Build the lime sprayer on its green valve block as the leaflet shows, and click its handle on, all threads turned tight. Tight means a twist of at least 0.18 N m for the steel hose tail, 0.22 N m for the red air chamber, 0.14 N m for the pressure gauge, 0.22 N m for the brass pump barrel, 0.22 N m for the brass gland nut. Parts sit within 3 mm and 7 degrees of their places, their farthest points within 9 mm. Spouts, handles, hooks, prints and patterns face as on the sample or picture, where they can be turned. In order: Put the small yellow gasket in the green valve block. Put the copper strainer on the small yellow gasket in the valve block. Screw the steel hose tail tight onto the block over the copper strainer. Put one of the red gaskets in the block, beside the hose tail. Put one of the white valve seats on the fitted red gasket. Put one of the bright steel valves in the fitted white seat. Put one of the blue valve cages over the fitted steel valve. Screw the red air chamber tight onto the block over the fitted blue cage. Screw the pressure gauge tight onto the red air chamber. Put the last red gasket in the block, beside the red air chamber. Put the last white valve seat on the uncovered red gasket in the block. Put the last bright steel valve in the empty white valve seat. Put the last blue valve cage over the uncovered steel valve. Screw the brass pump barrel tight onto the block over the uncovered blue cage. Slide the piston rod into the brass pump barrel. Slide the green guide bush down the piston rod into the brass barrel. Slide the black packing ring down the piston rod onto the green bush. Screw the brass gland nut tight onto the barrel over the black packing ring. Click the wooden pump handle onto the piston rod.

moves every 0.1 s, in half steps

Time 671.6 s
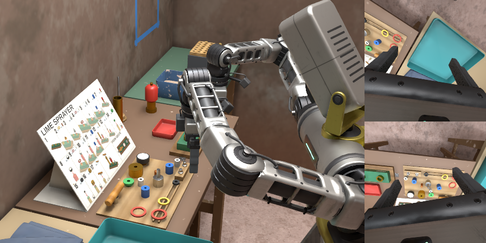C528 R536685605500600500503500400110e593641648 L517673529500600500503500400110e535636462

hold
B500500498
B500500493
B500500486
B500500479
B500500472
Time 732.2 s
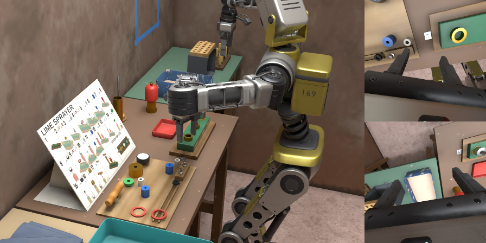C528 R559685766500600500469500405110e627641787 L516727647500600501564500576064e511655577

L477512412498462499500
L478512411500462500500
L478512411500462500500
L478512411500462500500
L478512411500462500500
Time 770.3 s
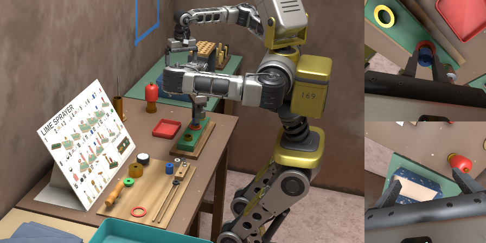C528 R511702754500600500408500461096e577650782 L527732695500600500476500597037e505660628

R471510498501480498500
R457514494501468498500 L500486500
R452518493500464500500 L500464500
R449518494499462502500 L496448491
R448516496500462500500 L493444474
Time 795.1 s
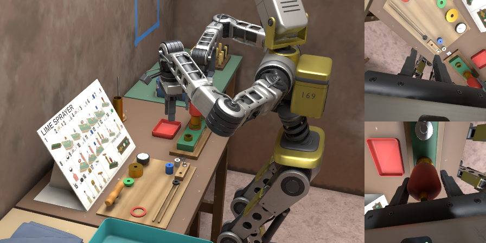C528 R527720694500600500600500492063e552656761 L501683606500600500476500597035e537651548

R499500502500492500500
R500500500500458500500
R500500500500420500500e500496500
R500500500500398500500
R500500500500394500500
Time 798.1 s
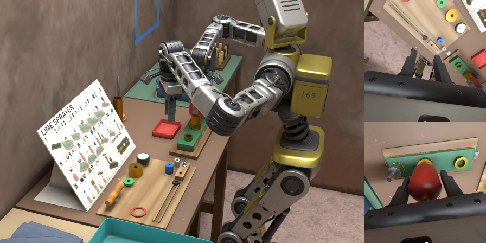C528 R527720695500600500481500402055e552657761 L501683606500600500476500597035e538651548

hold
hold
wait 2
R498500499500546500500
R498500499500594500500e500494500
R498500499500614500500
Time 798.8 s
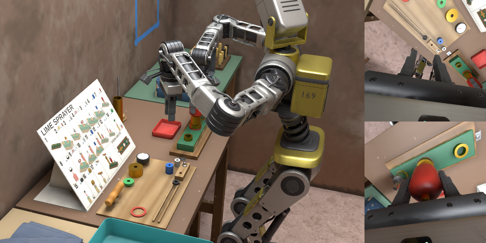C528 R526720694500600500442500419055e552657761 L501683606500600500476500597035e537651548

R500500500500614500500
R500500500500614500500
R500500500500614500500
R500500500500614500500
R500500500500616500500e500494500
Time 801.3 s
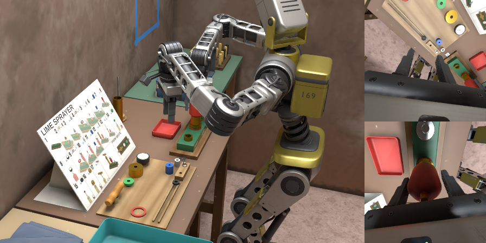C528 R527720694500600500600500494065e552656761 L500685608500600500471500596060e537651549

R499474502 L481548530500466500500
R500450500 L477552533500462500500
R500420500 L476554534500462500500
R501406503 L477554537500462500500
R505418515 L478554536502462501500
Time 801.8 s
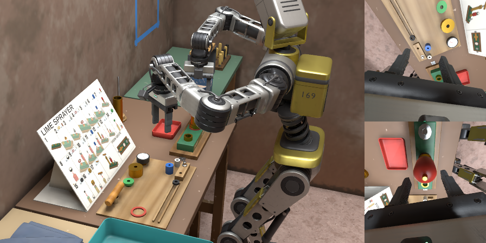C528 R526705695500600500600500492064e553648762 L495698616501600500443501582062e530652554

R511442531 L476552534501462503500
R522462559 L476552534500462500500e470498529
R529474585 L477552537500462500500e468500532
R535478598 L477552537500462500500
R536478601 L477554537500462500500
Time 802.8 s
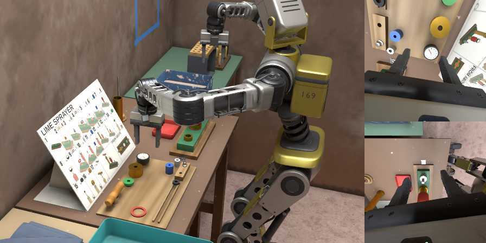C528 R544687741500600500600500492064e593649788 L482728636500600500402500522062e514658572

R534478600 L476552534502464501500
R534478597 L479544529502468501500
R533478590 L485534524500468500500e485512531
R526484571 L491520514500442500500e492500516
R517490548 L497508505502412501500
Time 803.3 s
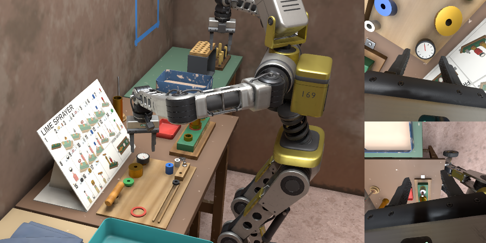C528 R552682763500600500600500492064e613652791 L478737642500600500402500479062e509662581

R508496524 L498500499500398500500
R503496507 L500498500500394500500
L501500498500394500500
L501500498500394500500e499498502
L500498500500392500500
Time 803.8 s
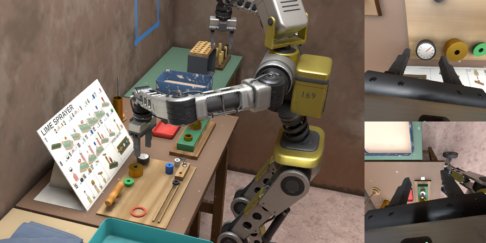C528 R553682765500600500600500492064e615653791 L478737642500600500461500408062e510663580

L499498502500392500500
L500500500500394500500
L500500500500394500500e499498502
L501500498500392500500
L500500500500400500500
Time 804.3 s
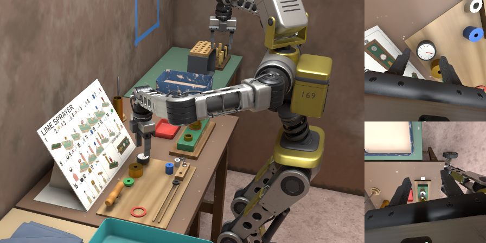C528 R553682765500600500600500492064e615653791 L478736642500600500555500416062e510663580

L500500500500436500500
hold
hold
hold
L501522498
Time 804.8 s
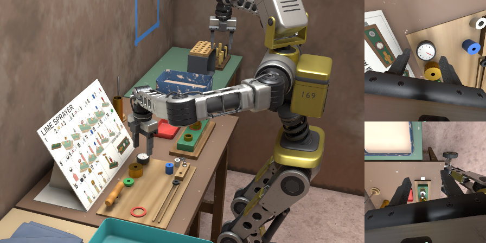C528 R553682765500600500600500492064e615653791 L478737642500600500569500428062e510664580

L502540497
L502548497e498514506
L500540500
L500524500
hold
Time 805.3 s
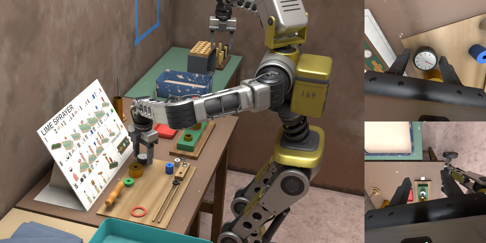C528 R553682765500600500600500492064e615653791 L478746642500600500569500428062e509667582

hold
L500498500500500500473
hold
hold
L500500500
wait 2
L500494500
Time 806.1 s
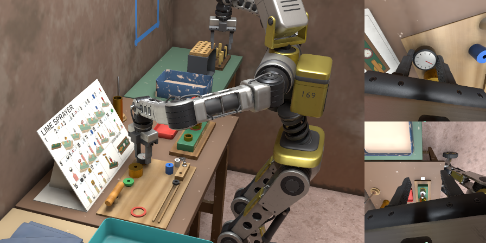C528 R553682765500600500600500492064e615653791 L478746642500600500569500428046e509667581

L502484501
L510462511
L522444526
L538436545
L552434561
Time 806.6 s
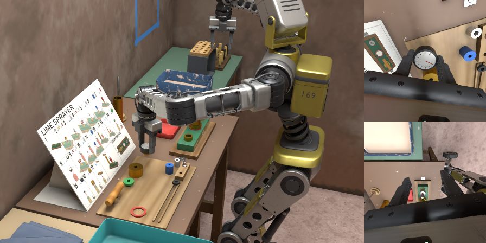C528 R553682765500600500600500492064e615653791 L481737645500600500569500428046e509663582

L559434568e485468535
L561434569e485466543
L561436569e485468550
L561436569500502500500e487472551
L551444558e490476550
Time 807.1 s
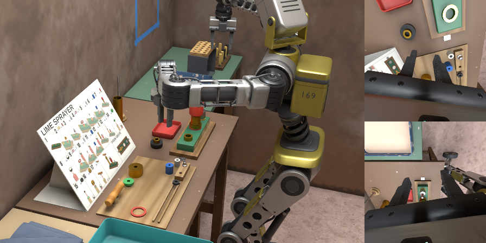C528 R553682765500600500600500492064e615653791 L498718665499600500569500427035e505655593

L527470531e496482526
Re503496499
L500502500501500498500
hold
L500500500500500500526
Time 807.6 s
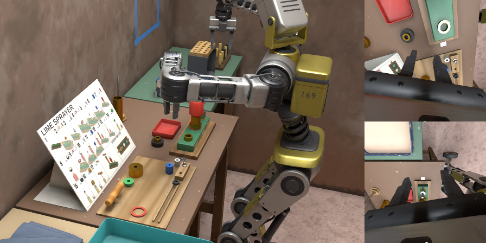C528 R553682765500600500600500492064e615652791 L502714669500600500569500427035e505653597

L494512506500494500500
L484530514500482500500
L474550522500472500500
L467562526500466500500
L465568530500462500500
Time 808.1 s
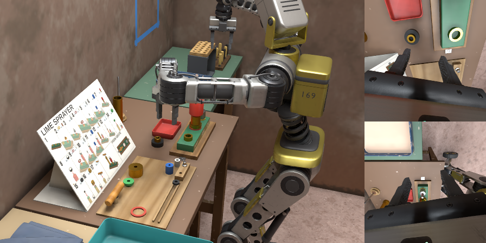C528 R553682765500600500600500492064e615652791 L497724673500600500580500441061e503658602

L464570531502460501500
L469560527502466501500
L476548520500474500500
L483530513500484500500e501512517
L494512506502492501500e499498509
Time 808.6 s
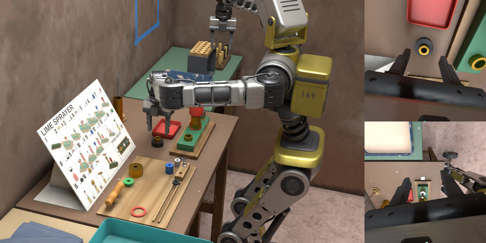C528 R553682765500600500600500492064e615652791 L490738679501600500594499465061e503666610

L499500502e499494502
hold
hold
hold
L501502506515500495500
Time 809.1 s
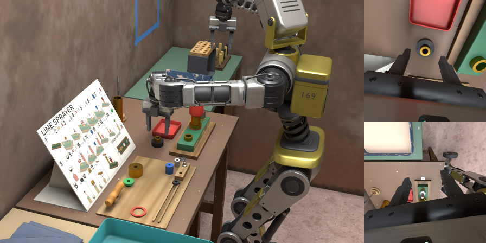C528 R553682765500600500600500492064e615653791 L490738679500600500594500466061e503665610

L504504509530498490500
L501504506536496487500
L501502503536496487500
L501502503536498487500
L500504500538498488500
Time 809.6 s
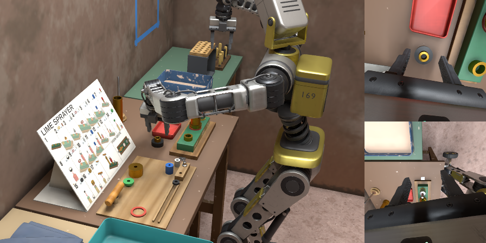C528 R553682765500600500600500492064e615653791 L490739681510595530595500468061e505672597

L500504500538496488500
L500504500538496488500
L499504502538498488500
L500504500536498487500
L502504501536496487500
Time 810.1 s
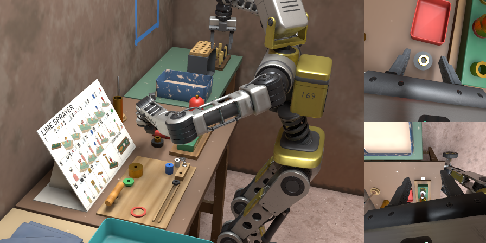C528 R553682765500600500600500492064e615653791 L490740681518577561596500471061e511682584

L500508500535496489500
L498524499523498493500
L500540500
L501544503e504516512
L500538500
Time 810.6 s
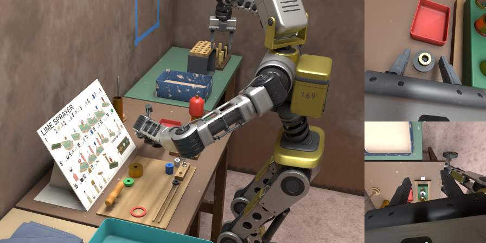C528 R553682765500600500600500492064e615652791 L490747681521565573596500472061e516690583

L500522500
R500500500 L502508501
L500500500
L500500500500500500474
hold
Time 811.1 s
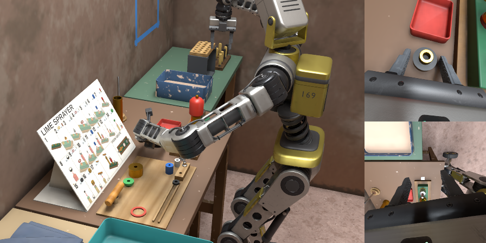C528 R553682765500600500600500492064e615652791 L490750681521565573596500472047e516691583

L500500500
hold
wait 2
L500476500
L500456500497500501500
L500458500485500505500
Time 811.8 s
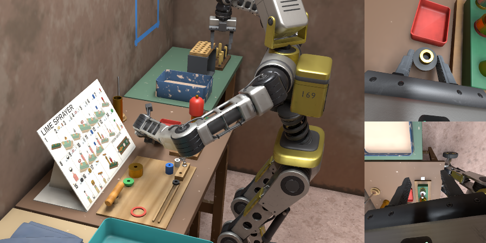C528 R553682765500600500600500492064e615652791 L490744681521567572596500472046e515689582

L502476501471500508500
L498484499465500511500
L498486496462500512500
L500488493463500510500
L499490490463500510500
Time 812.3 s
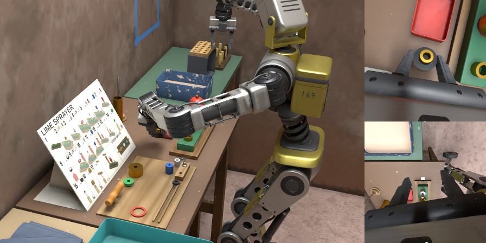C528 R553682765500600500600500492064e615652791 L490740680513587547596500472046e509677588

L497494489463500510500e479456537
L497496486463500510500
L496498483463498510500
L496500483463498510500
L496502481463500510500
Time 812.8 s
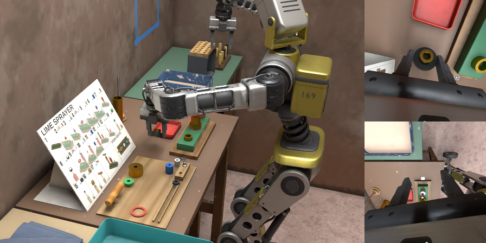C528 R553682765500600500600500492064e615653791 L489740676504599515596500473046e504668599

L493502477463500510500
L494500472463500510500
L494498472463500510500
L495496478463500510500
L496496481462500512500
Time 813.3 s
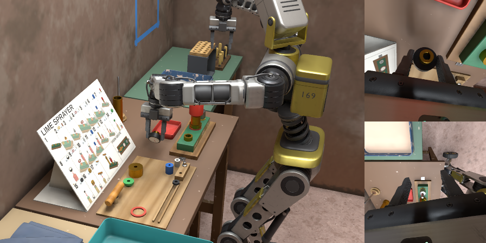C528 R553682765500600500600500492064e615652791 L487739670495598481596500473046e503664611

L496494483463500510500e501488562
L498496485463500510500e505490560
L498500485463500510500e508498559
L499502487463500510500
L498508492463500510500
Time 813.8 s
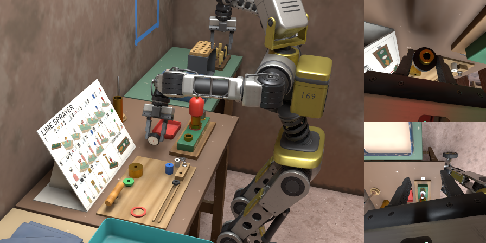C528 R553682765500600500600500492064e615653791 L487739666486585449596500474046e505663627

L499510497466500509500
L501508498478500505500
hold
hold
hold
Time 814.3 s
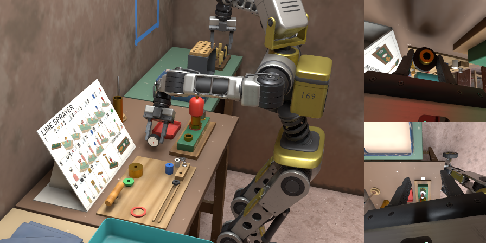C528 R553682765500600500600500492064e615653791 L487741665483577438596500474046e507666635

L500520500497500501500
L500536500496500502500
L502536501496500502500
L500522500
L500512500
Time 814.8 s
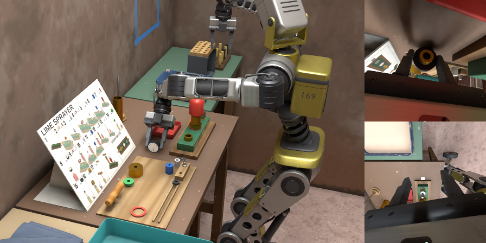C528 R553682765500600500600500492064e615653791 L487747665482575437596500474046e509671638

hold
hold
L500500500500500500510
hold
hold
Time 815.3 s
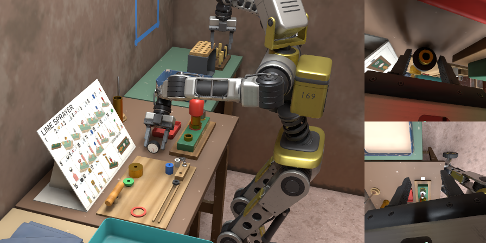C528 R553682765500600500600500492064e615653791 L487748665482575437596500474056e509672638

hold
hold
hold
hold
L500500500503500499500
L500502500515500495500
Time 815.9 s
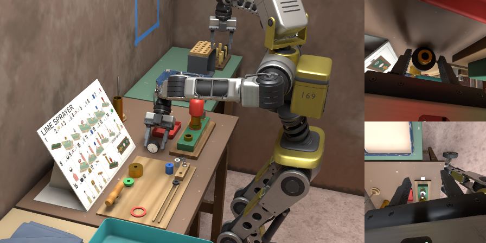C528 R553682765500600500600500492064e615653791 L487748665483577438596500474056e509672638

L498502499530500490500e480478449
L498502499537500490500
L498502499539500491500
L501504498540500490500
L500502500538500488500
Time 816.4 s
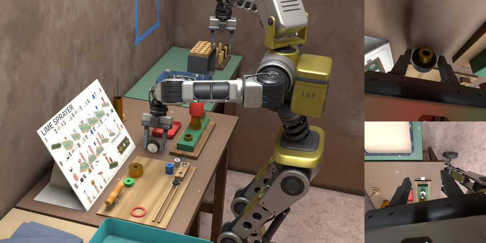C528 R553682765500600500600500492064e615652791 L486748665491594467596500474056e504667620

L500502500537500490500
L500502500537500490500
L502502504540500490500
L502504508538500488500
L503502511537500490500e509512444
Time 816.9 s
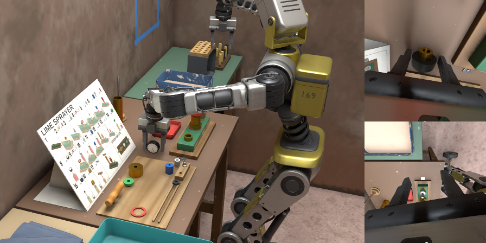C528 R553682765500600500600500492064e615652791 L487749666500600501596500474056e504669601

L503498511537500490500e512510444
L501496506539500491500e515514443
L500496500538500488500
L501498498538500488500
L500498500537500490500
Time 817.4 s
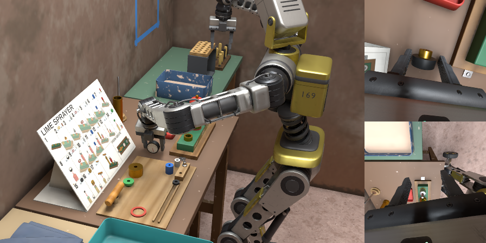C528 R553682765500600500600500492064e615652791 L487748667510593535596500474056e508673586

L500498500539500491500
L500498500538500488500
L501498498538500488500
L500498500539500491500
L499498497539500491500
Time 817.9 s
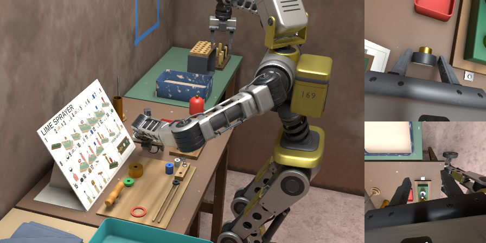C528 R553682765500600500600500492064e615652791 L487747667517574565596500474056e515682576

L499498497534500491500
L498500499522500495500
L500500500
hold
L500500500500500500479
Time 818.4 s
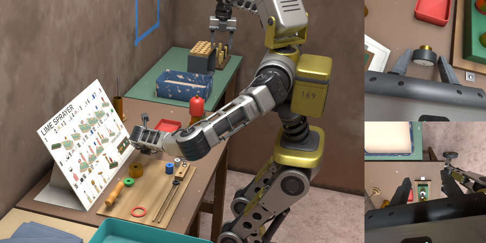C528 R553682765500600500600500492064e615652791 L487747667520564574597501474056e519687573

L500500500
hold
hold
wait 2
L500496500486500503500
L500494500472500506500
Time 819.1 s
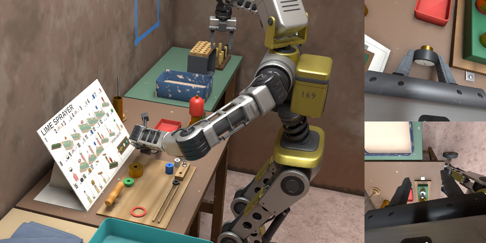C528 R553682765500600500600500492064e615652791 L487747667519567572597500474046e518686574

L500492500466500509500e474456515
L501494498464500508500e473454521
L499492497466500509500
L499494497466500509500
L499498497466500509500
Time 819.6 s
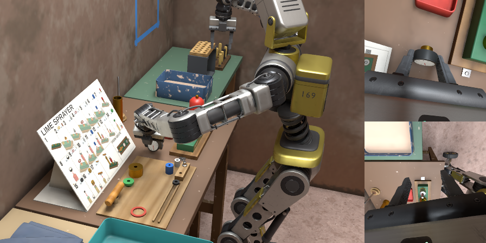C528 R553682765500600500600500492064e615652791 L487746666513586550597500474046e512675579

L499500497466500509500
L499500497466500509500
L499498497466500509500
L499498497465500506500e480474551
L499500497464500508500
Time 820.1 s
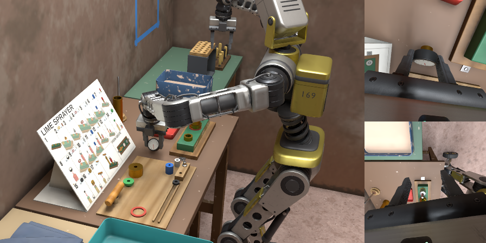C528 R553682765500600500600500492064e615652791 L487745665505598521596500474046e506669591

L498498499466500509500
L499498497466500509500
L499498497466500509500
L501500498466500509500
L498500499466500509500
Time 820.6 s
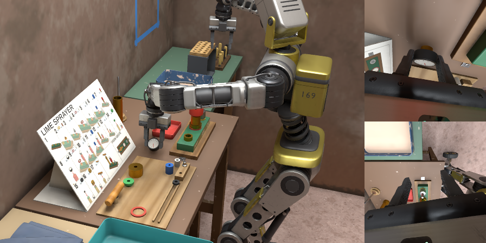C528 R553682765500600500600500492064e615652791 L487745665496599486597500474046e503666606

L499500497466500509500
L499500497466500509500e502494568
L499500497466500509500
L501500498466500509500
L501500498466500509500
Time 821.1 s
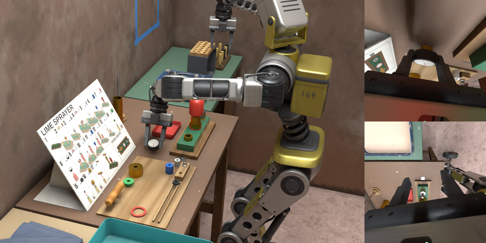C528 R553682765500600500600500492064e615652791 L486745664489590459597500474046e504666624

L499500497466500509500
L499502497469500509500
L500500500481500504500
hold
hold
